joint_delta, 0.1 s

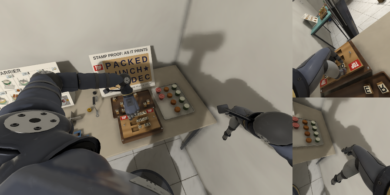R joints 52 45 -59 133 35 -98 69, 458 -146 260, 0 0 -100, 100 0 0, 96, tips 15 -12 123, 21 106 124, 4 106 125, -13 107 122, -28 104 102. L joints 49 61 -76 95 106 -78 -109, 370 290 80, 0 0 -100, 67 74 0, 11, tips 15 -28 125, 16 -64 125, 7 -45 62, -10 -43 56, -22 -42 51. Torso joints 785. Base. Head 29 52. Camera 116 37 709, 53 30 -79, 49 -87 0

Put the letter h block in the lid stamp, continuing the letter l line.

R500499500500500499500500 L506531520501526496516501t500501500i500498500m500501505r500502504l500501503 B500500500
